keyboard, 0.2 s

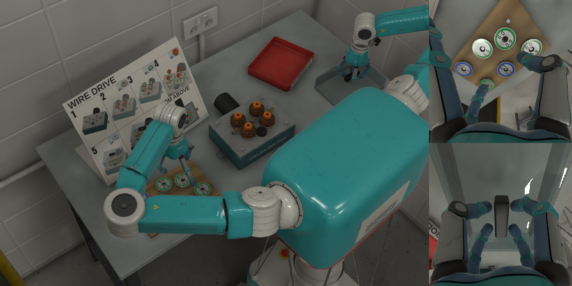R 456 1383 1314, -1 100 -1, -16 -1 -99, 38, tips 0 -25 122, 27 0 123, 0 27 123, -25 0 123. L -129 1311 899, 0 100 0, 81 0 59, 60, tips 0 37 124, 93 0 111, 0 -36 123, -92 0 112. Base. Camera 1453, -1 80 60, 100 1 0

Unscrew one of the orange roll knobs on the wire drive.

R> z2 index -2 0 0 middle 0 -2 0 ring 1 0 0
